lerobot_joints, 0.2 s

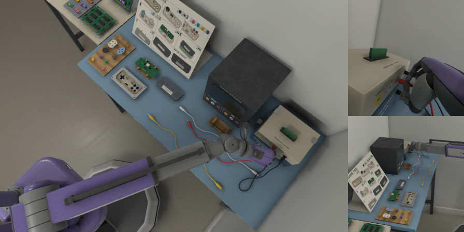R joints 29 80 178 116 35 -79, 730 -484 86, 48 -35 -80, 4 -90 43, 0, tips 16 38 104, 19 56 103, 7 32 71, -8 29 64, -17 31 57. Torso joints 607. Base. Camera 370 -277 1056, 22 21 -95, 64 -77 -2
{"j1.pos": 29.2, "j2.pos": 80.1, "j3.pos": 177.9, "j4.pos": 115.5, "j5.pos": 35.4, "j6.pos": -78.7, "grip.pos": 0, "thumb_x.pos": 16.0, "thumb_y.pos": 37.8, "thumb_z.pos": 103.9, "index_x.pos": 19.2, "index_y.pos": 56.3, "index_z.pos": 102.9, "middle_x.pos": 7.3, "middle_y.pos": 32.4, "middle_z.pos": 70.5, "ring_x.pos": -7.9, "ring_y.pos": 29.0, "ring_z.pos": 64.1, "little_x.pos": -17.2, "little_y.pos": 30.6, "little_z.pos": 56.8, "t1.pos": 606.9, "forward.pos": 0.0, "left.pos": 0.0, "turn_left.pos": 0.0}

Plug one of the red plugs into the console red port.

{"j1.pos": 28.8, "j2.pos": 80.1, "j3.pos": 187.3, "j4.pos": 115.4, "j5.pos": 35.6, "j6.pos": -78.6, "grip.pos": 0, "thumb_x.pos": 21.3, "thumb_y.pos": 60.7, "thumb_z.pos": 85.8, "index_x.pos": 24.7, "index_y.pos": 36.2, "index_z.pos": 85.9, "middle_x.pos": 7.2, "middle_y.pos": 32.6, "middle_z.pos": 71.3, "ring_x.pos": -8.2, "ring_y.pos": 29.3, "ring_z.pos": 63.5, "little_x.pos": -16.3, "little_y.pos": 30.6, "little_z.pos": 57.7, "t1.pos": 606.9, "forward.pos": 0.1, "left.pos": 0.0, "turn_left.pos": 0.0}
